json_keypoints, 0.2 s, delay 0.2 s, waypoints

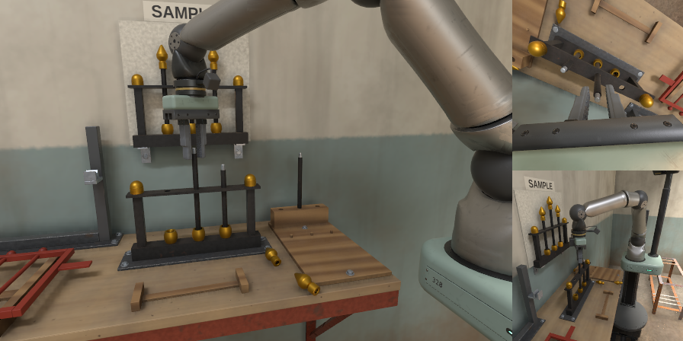R 547 -282 227, 0 0 -100, 85 53 0, 24. Base. Camera 550 364 312, -21 -96 -19, -98 21 -1
{"arm": {"points": [547.3, -282.1, 347.5, 528.8, -294.0, 227.5, 566.1, -270.5, 227.5]}, "base": [0.0, 0.0, 0.000]}

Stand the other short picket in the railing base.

{"arm": {"points": [512.3, -295.0, 400.4, 492.2, -307.7, 280.5, 532.1, -282.7, 280.4]}, "base": [0.5, 0.0, 0.000]}
